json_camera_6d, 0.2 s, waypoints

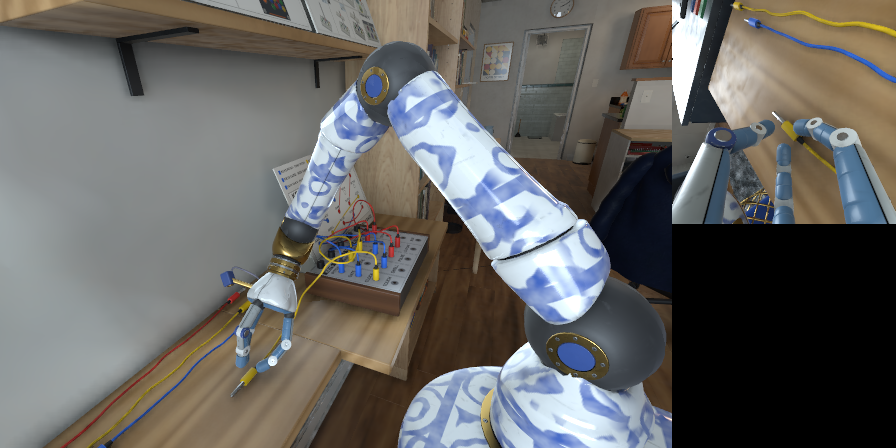R -147 232 556, -31 90 -30, 34 40 85, 26, tips 0 -21 147, 19 10 147, -18 10 147. Base. Camera 459, -4 -92 -39
{"arm": {"position": [-0.147, 0.232, 0.556], "rotation": [-0.889, -0.157, 0.430, 0.341, 0.399, 0.851], "gripper": 0.026, "thumb": [0.000, -0.021, 0.147], "index": [0.019, 0.010, 0.147], "middle": [-0.018, 0.010, 0.147]}, "base": [0.000, 0.000, 0.000]}

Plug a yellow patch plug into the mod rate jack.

{"arm": {"position": [-0.149, 0.254, 0.561], "rotation": [-0.891, -0.157, 0.427, 0.338, 0.399, 0.852], "gripper": 0.025, "thumb": [0.000, -0.020, 0.146], "index": [0.019, 0.011, 0.147], "middle": [-0.018, 0.011, 0.147]}, "base": [0.000, 0.000, 0.000]}
